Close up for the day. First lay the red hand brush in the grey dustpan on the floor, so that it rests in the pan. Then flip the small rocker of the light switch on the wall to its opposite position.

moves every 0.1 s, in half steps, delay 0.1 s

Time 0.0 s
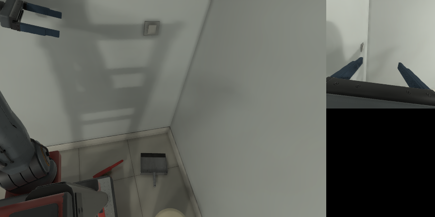C551 R416617434593526524525499403128e402564332

hold
R500502500
R500506500e500506500
R500514500e501514501
R499520501e501522501
R499526501e500528503
R501534501e501532501
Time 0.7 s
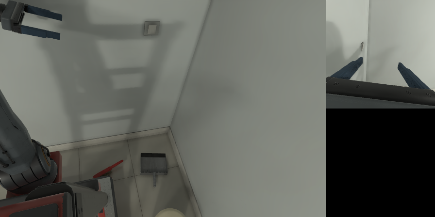C551 R415620434593526524525499403128e402566332

R501540501e501536501
R500544500e502540504
R500550500e500542506
R500550500e500540506
R500546500e502540504
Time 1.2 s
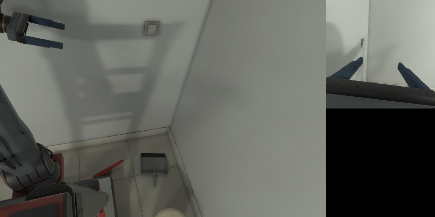C551 R416632434594526524525499403128e402577333

R500542500e500540503
R500542500e500540503
R500542500e501540501
R500540500e501540501
R500538500e501540501
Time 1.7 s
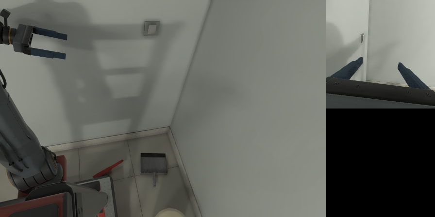C551 R416644434594526524525499403128e402588334

R500540500e500540503
R500540500e500540503
R499542501e500540503
R500540500e501540501
R500540500e501540501
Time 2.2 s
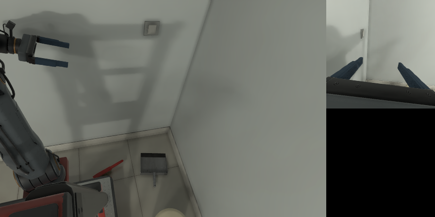C551 R415655434594526524525499403128e403598335

R500542500e501540501
R500544500e502540504
R500540500e501540501
R500540500e501540501
R500542500e503540503
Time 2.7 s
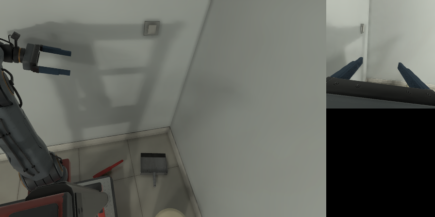C551 R415666434594526524525499403128e403609335

R500540500e501540501
R500542500e503540503
R500540500e503540503
R500540500e503540503
R500540500e501540501
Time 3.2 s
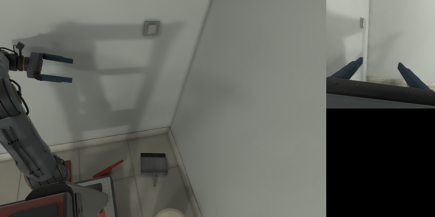C551 R415678434594526524525499403128e404620336

R500540500e501540501
R501540499e501540501
R500540500e503540503
R500542500e503542503
R499542499e503542503
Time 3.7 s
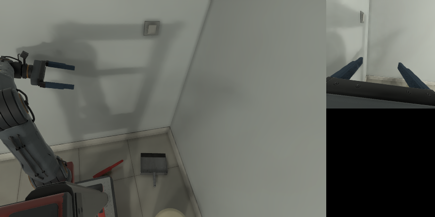C551 R416689434594526524525499403128e405631336

R500542497e503542503
R501542499e503540503
R500540500e503540503
R500538500e503540503
R500540500e504540501
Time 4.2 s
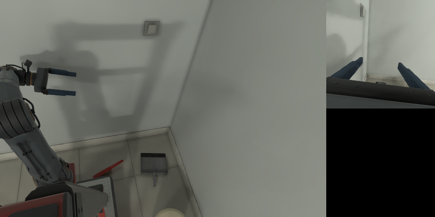C551 R415700434594526524525499403128e405642337

R501538499e504542501
R500532497e506542497
R501524499e506534497
R500516500e503520500
R500510500e500510500
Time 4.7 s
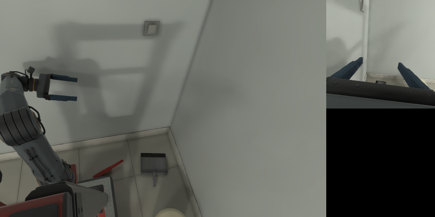C551 R416709434594526524525499403128e407653336

hold
hold
R508526500500500503500
R517556502497500506500
R526580505497500509500
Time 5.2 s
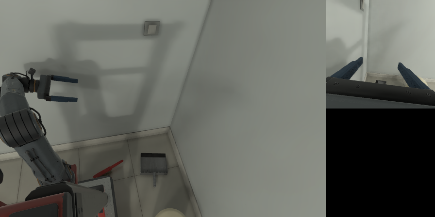C551 R416711434593526524525499403128e407654337

R528594505498498511460
R530604503498498511460
R530608503498500514460
R528608502496500516460
R528608499496500516500
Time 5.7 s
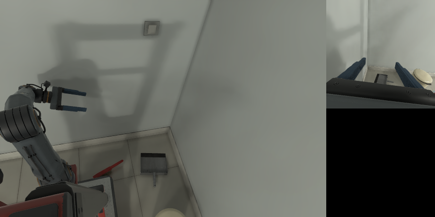C551 R424738435590536524525500403096e404655341

R527606501498502517500
R527606501498502517500
R527608501498502514500
R525608499498502514500
R525606499496504513500
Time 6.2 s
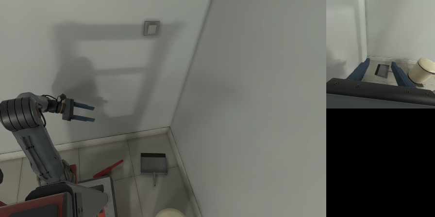C551 R432768435585548521523501403078e400656353

R527606501498502511500
R527608501497502509500
R527606498497502509500
R528604496496500507500
R530604498496498504500
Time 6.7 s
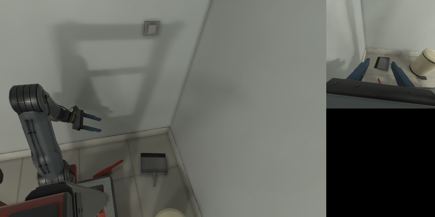C551 R439797435581556517520500402078e396663376

R530604498494496503500
R528604496494496503500
R528604496496496502500
R530604498494494500500
R530602498494492500500
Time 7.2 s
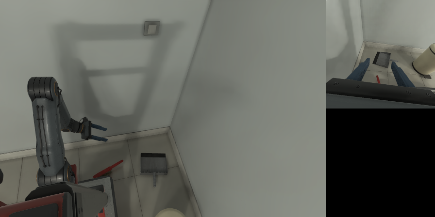C551 R448826434579559516523496403078e395680403

R530602498497490500500
R530602498497488500500
R527604498497488500500
R527604498499488501500
R527602498499486501500
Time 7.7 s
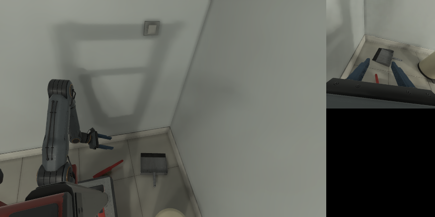C551 R455851433578559520530492405078e400706427

R527602501499486501500
R524604501501486501500
R524604498503484503500
R523604496503482503500
R521604498503482503500
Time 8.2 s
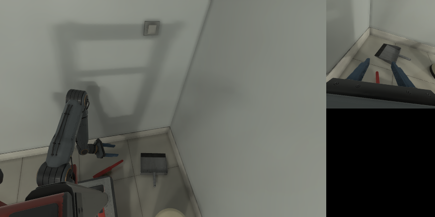C551 R463882432574560530543492410078e412738439

R518604498504482504500
R515600495507484504500
R513592495507486504500
R510570495506488503500
R507550496504490501500
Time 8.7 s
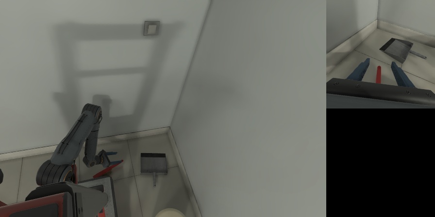C551 R468910431567560544556498417078e429769439

R503526497
hold
R500498503501500501500
hold
hold
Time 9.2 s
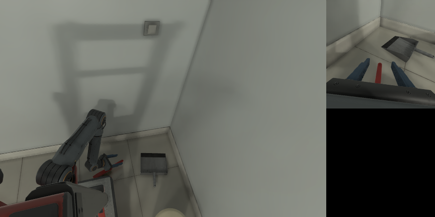C551 R469917431565559548560500420078e434777437

R503520500
R506542500
R506560500
R504568501
R503562500
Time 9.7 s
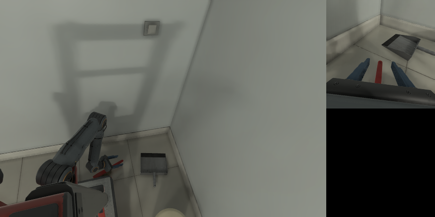C551 R470923431565559548560500420078e435784435

R501550499499500501466
R500540500
R500532500
R499518499
hold
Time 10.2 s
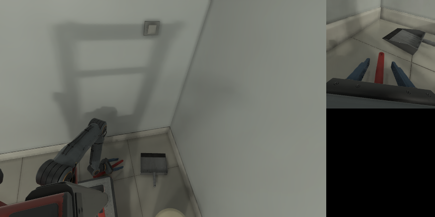C551 R470937431565560548559500420078e434796432

hold
R500498500500500500460
R500498500500500500460
R500500500500500500476
hold
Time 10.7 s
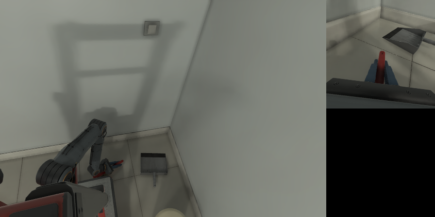C551 R470939431564560548559500420021e434796431

hold
hold
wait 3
R506478503
R514454505
R534440513
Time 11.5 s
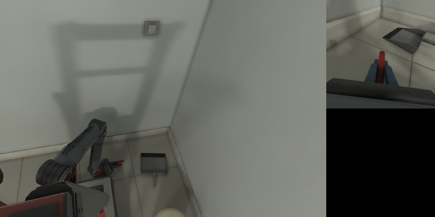C551 R470937431565559548559500420021e435795432

R556436519500502500500
R574440526500506500500
R586450528499510501500
R591460528497512500500
R596466527499512501500
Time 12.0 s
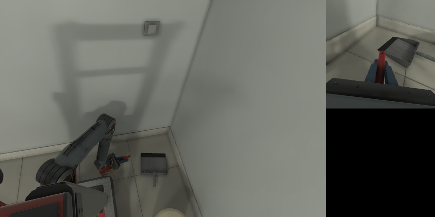C551 R486922437566559545556500417021e452778430

R596472524499514501500
R598476524499514501500
R600480522499516501500
R601482521499516501500
R600486519500516500500
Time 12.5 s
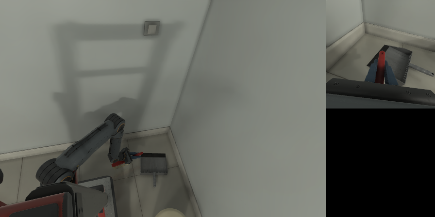C551 R511915443571559537547500412021e466767423

R601490515499516501500
R601494512499516501500
R602494511500516503500
R601500507500516503500
R602502502499514501500
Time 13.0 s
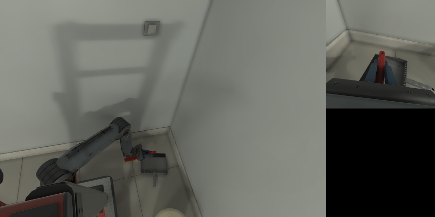C551 R541913448577559525531500405021e476766416

R603508495500514500500
R600512490500512500500
R591516484499510501500
R579518480500508503500
R560518482
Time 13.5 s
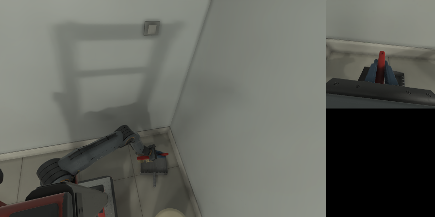C551 R569916446579559515519499402021e483776407

R543516486
R521510492
hold
hold
R497498500
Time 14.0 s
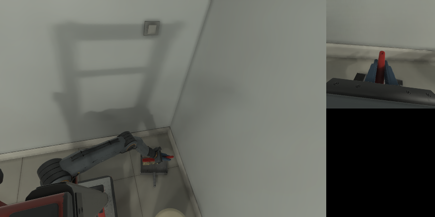C551 R579919444579559514518500402021e486783402

hold
R506506500
R518522501500502503500
R523542499
R516562498
